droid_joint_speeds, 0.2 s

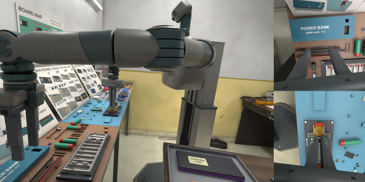R joints 88 19 -99 117 -97 82 31, 471 -15 54, -1 0 -100, 93 -38 0, 7. L joints 89 47 -93 61 -89 86 4, 727 483 96, 0 0 -100, -17 -99 0, 50. Torso joints 722. Base. Camera 533 894 352, -22 -95 -21, -97 21 7

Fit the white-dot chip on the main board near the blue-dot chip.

[-0.05, -0.01, -0.03, -0.03, -0.05, -0.02, -0.09, 1.00, 0.00, 0.00, 0.00, 0.00, 0.00, 0.00, 0.00, 0.61, 0.000, 0.000, 0.000, 0.00]
